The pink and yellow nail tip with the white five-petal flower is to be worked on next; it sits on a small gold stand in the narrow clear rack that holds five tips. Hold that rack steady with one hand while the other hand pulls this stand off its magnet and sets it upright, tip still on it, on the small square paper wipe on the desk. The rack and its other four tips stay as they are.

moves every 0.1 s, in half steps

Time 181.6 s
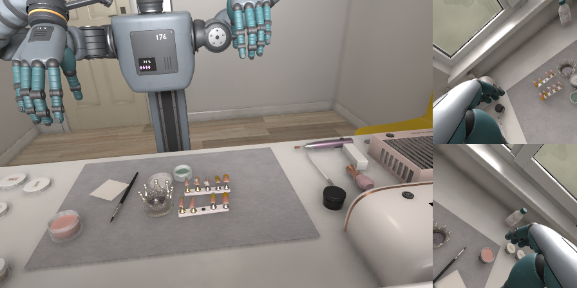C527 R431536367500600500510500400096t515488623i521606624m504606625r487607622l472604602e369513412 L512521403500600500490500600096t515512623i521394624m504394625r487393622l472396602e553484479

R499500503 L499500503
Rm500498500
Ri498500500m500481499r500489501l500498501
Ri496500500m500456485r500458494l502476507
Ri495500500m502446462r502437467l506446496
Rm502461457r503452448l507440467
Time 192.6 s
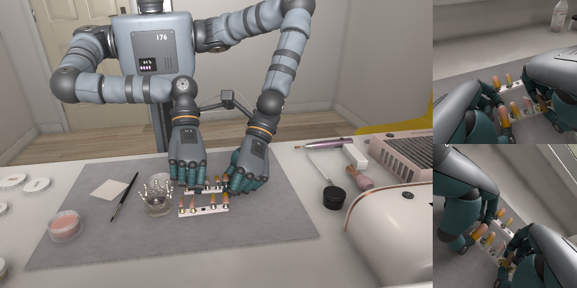C527 R484588370491599492520494402004t518533607i518561608m506544574r490540566l478539559e416536402 L500591370446584497494500600003t518467607i519442608m506455562r490457556l478458551e548504436

hold
Rm500500498r500500498l500500499
hold
Rl500500499
Rm500500498r500500498l501500499
hold
hold
Rm500500498r500499499l500500499
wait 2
R497500503504494494500m500499499r500500499l500499499
R497502503509490490500
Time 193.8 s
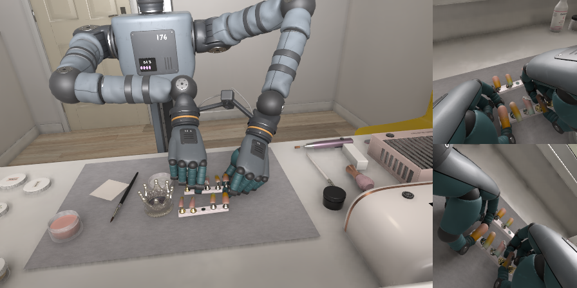C527 R484588370493599493522495402004t518533607i518561608m506543569r490539562l478539556e415537402 L500591370445584497494500600003t518467607i519442608m506455562r490457556l478458551e548504436

R496504502508492492500m499499499r500500499
R496506502m499500499l501500499
Rm499500499r500499499e499512503
R499500503m500500499
Rm500499499
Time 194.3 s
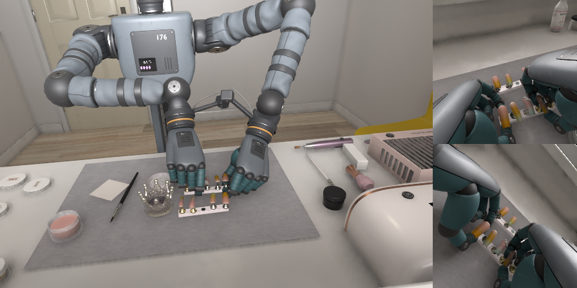C527 R484590370496600496525497403004t518533607i518561608m505543567r490538561l479538555e412538402 L500591370446584497495500600003t518467607i519442608m506455562r490457556l478458551e548504436

Rr500500499l500499499
hold
Rm500499499r500500499
R498502501r500500499
hold
R497500503m500499499
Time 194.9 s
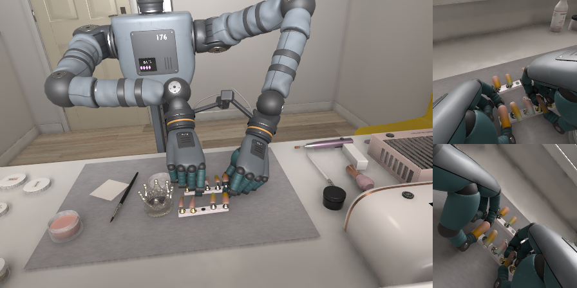C527 R484590370496600496525497403003t518533607i518561607m505541566r491538559l479537554e412538402 L500591370446584497494500600003t518467607i519442609m506455562r490457556l478458551e548504436

hold
Rm500500499
Rt499502502i500499501m500500499
R498500501
hold
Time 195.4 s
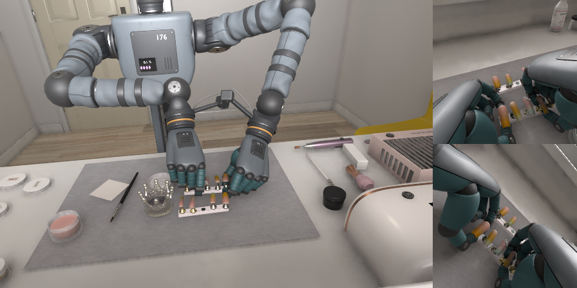C527 R484590370496600496525497403001t517534608i518560608m505541564r491538559l479537554e412538402 L500591370446584497495500600003t518466607i519442609m506455562r490457556l478458551e548504436

Rt501504499
Rt501505499
Rt501505499
Rt501505499
hold
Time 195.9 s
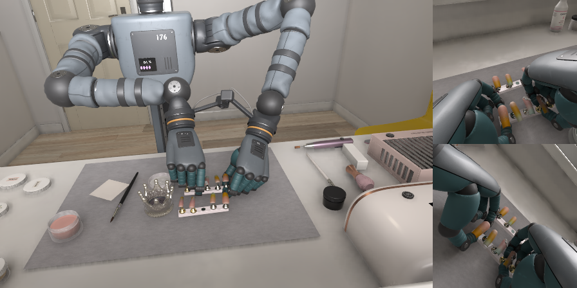C527 R484590371496600496525497403000t517538608i518561608m505541564r491538559l479537554e412538402 L500591370446584497494500600003t518466607i519442609m506455562r490457556l478458551e548504436

Rt501505499
hold
hold
Ri501498500
hold
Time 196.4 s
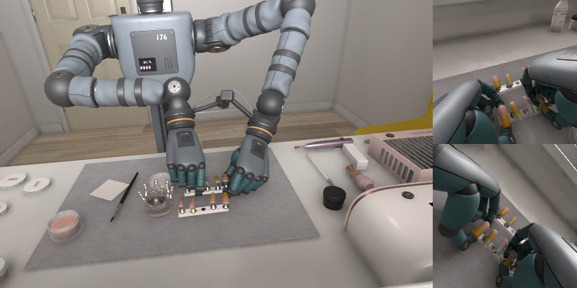C527 R484590371496600496525497403000t517539608i519561609m505541564r491538559l479537554e412538402 L500591370446584497494500600003t518467607i519442608m506455562r490457556l478458551e548504436

hold
R498500501 Lt501491495i501510494
Lt501490495
R498498501
R498496501m500499499
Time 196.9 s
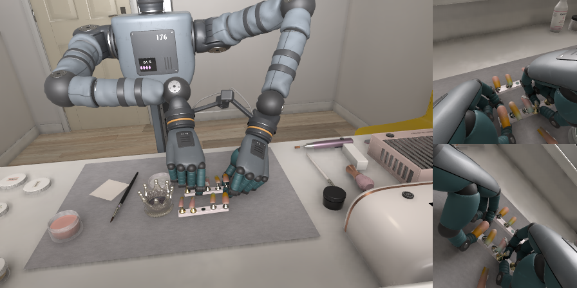C527 R484589370496600496525497403000t518541608i519559608m505541564r491538559l479537554e412538402 L500591370446584497495500600003t518467607i518442608m506455562r490457556l478458551e548504436

hold
R499496503
R499494503t500502499
R499492503
hold
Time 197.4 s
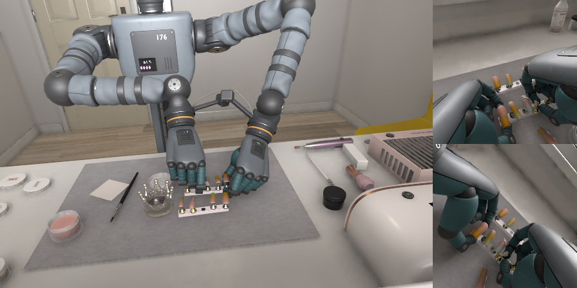C527 R484588370496600496525497403000t518543607i519559609m505540563r491538559l479537554e412538402 L500591370446584497495500600003t518467607i518442608m506455562r490457556l478458551e548504436

R496498502m500501500
hold
Rt500496499i500497499m500501505r500501503l501501503
R498498501498502501500t499490500i499502499m501502509r500502506l501501504
R500496500495504504500t499491500
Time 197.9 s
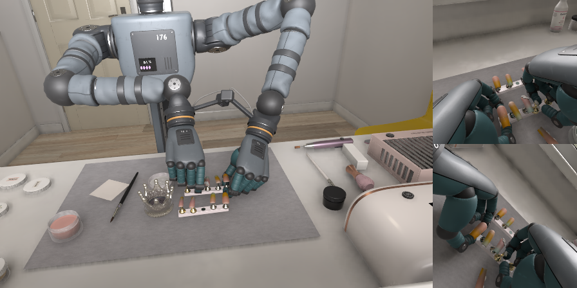C527 R484588370495600495524497403000t518537607i519559608m506541570r491539564l479538557e412538402 L500591370446584497494500600003t518467607i518442608m506455562r490457556l478458551e548504436

R499494498493504505500m500502505
R499494498493506505500r499500502l500500501
R497496499495504504500
Rm500501501r500500501l500501501
R498498501
hold
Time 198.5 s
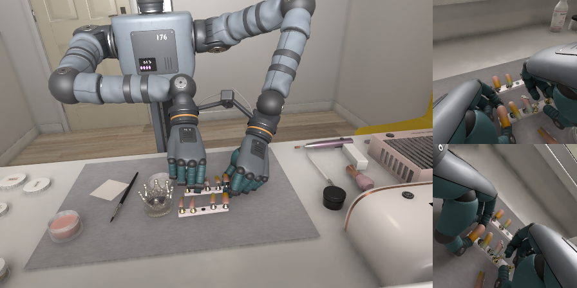C527 R484587369491599492521494402004t517533607i518562608m506543574r490540566l479539559e415537402 L500591370446584497494500600003t518467607i518442608m506455562r490457556l478458551e548504436

hold
hold
Lt500490494
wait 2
R502502504501504497500
R506504504501508493500
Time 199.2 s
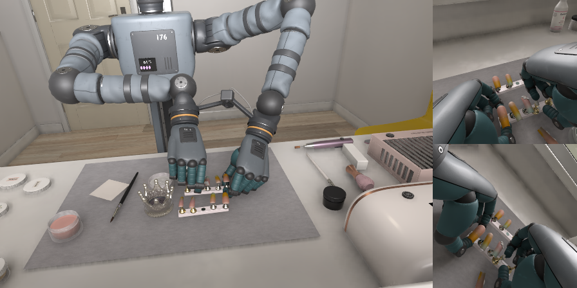C527 R485587370492599492520494402004t517533607i518562608m506543574r490540566l479539559e415537402 L500591370446584497494500600003t518467607i518442608m506455562r490457556l478458551e548504436

R511504504501508493500
R511502504500504496500
hold
R499500503499500498500
R498500501
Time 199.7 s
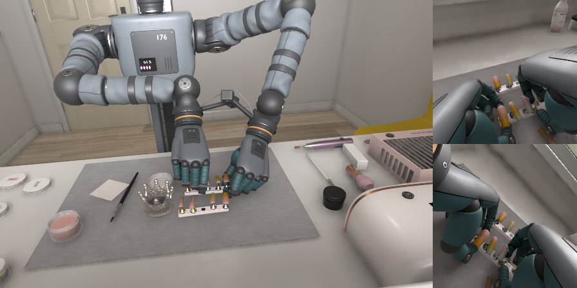C527 R487588370496600493516494402004t517533607i518562608m506543574r490540566l479539559e417538403 L500591370446584497494500600003t518467607i518442608m506455562r490457556l478458551e548504436

hold
Rt500502500i500497500
Rt500505500i500495500
Ri500495500
hold
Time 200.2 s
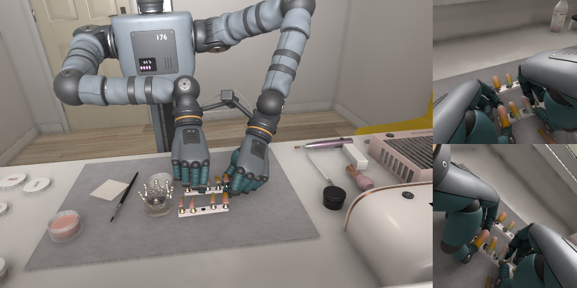C527 R487588370496600493516494402000t517537607i518558608m506543574r490540566l479539559e417538403 L500591370446584497494500600003t518467607i518442608m506455562r490457556l478458551e548504436

Rt500497499i500499499
Rt500498498i500498498m500500499r500501498l500500499
Rt501500499i501497499m500500497r500500497l500500498
Rm500500497r500500497l500500497
Rt500501501i500500501m500500502r500500501l500500501
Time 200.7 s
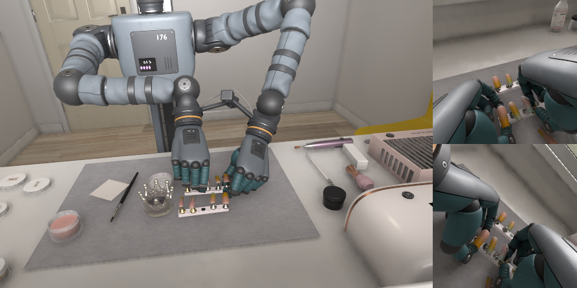C527 R487588370496600493516493402000t518536606i519555607m506543571r490540564l479539557e417538403 L500591370446584497494500600003t518467607i518442608m506455562r490457556l478458551e548504436

hold
Rt500501499i500499499m500501500r500501500l500500501
Rt500502499i500498499m500500497r500500498l500500498
Rr500500497
Rm500500497r500500497l501501498
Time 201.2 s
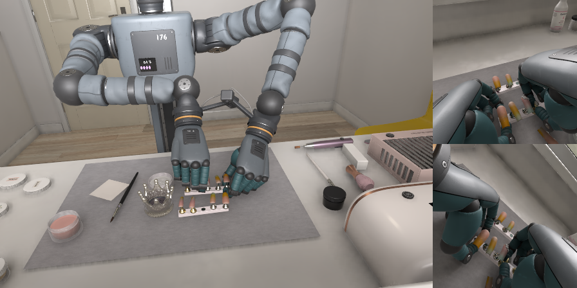C527 R487588370496600493516494402000t518537606i519554607m506543571r490540563l478539557e417538403 L500591370446584497494500600003t518467607i518442608m506455562r490457556l478458551e548504436

Rl501501498 Lt499490494
hold
Rl500500499
hold
hold
R494492501496500495500t500502499
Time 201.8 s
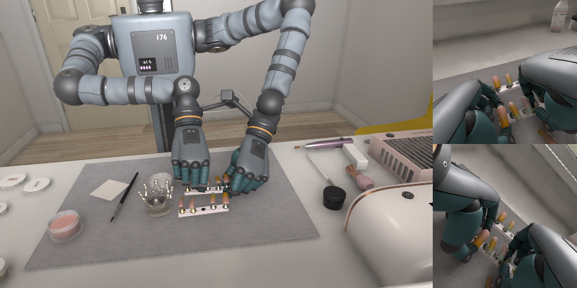C527 R487588370496600493516494402000t518537606i519554607m506544569r490541561l479540555e417538403 L500591370446584497494500600003t517467607i518442608m506455562r490457556l478458551e548504436

R488486498490500491500
R488484498488498488500m500500499
R491482499491496489500i500499500
R494480502492494491500t500500501i499502501m500500506r500500505l500499505
R497480503492494492500 Lt500492496i502509495
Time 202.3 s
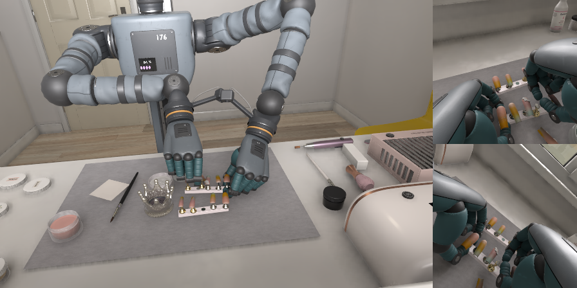C527 R485584369505599484518483403000t517539605i519554607m506543570r491540562l479540556e410538402 L500591370446584497494500600003t516466606i518442608m506455562r490457556l478458551e548504436

R498484501497494497500i500502501 Lt500495497i501506497
Lt501496497
Lm500500501
Rt500499500i500501500 Lt501496498l500500501
R498500505500504500500t500495500i499505500 Lr500500501
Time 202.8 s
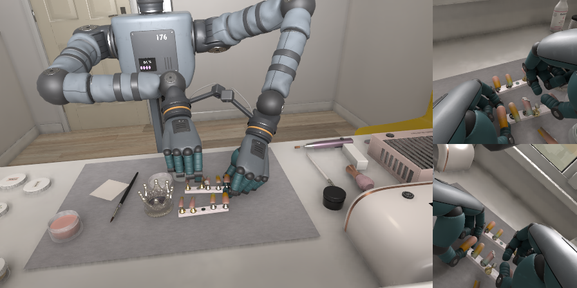C527 R486582369507598482520481404000t517538606i519556608m506544574r490541566l479539560e409537402 L500591370446584497495500600003t516466606i518442609m506455563r490457556l478458551e548504436

R497502508503510501500
R498504510505512502500
R498504510505512502500
R495504509503512503500
R497506508503510503500
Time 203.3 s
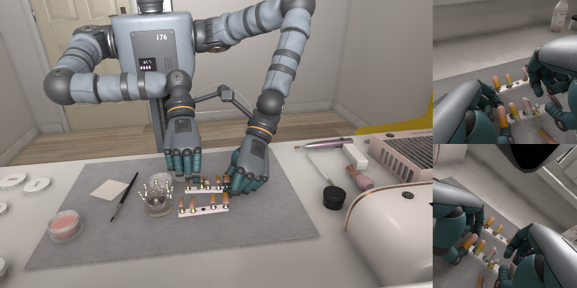C527 R485583371503599485510485402004t517533606i518561608m506544574r490541566l479539560e413537402 L500591370446584497494500600003t516467606i518442609m506455563r490457557l478458552e548504436

R498508505503508501500
R497508503503504501500
R499508503503502501500
R499508503503502501500
R499508503503502501500
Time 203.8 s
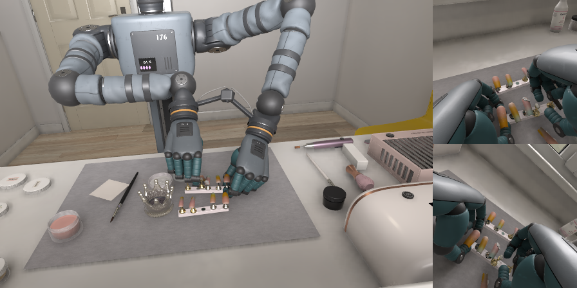C527 R485586372502599488506488401004t517533606i518561608m506544574r490541566l479539560e415538403 L500591370446584497494500600003t516467606i518442609m506455563r490457557l478458552e548504436

R498508501503502501500
R500508500502502499500
R501508502502504499500
R503506503
R505502502501502497500
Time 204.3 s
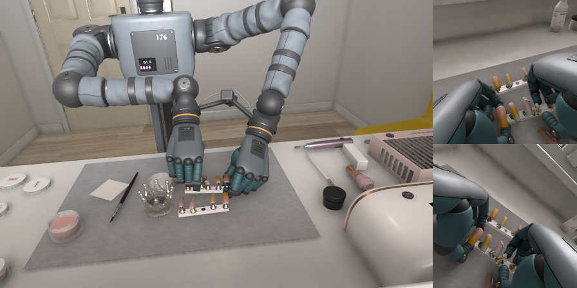C527 R486588372501600490504490401004t517533606i518561608m506544574r490541566l479539560e416539403 L500591370446584497495500600003t516467606i518442609m506455563r490457557l478458552e548504436

R507502501500502496500
R507502501500502496500
hold
hold
hold
R498500501t500504500i500496500
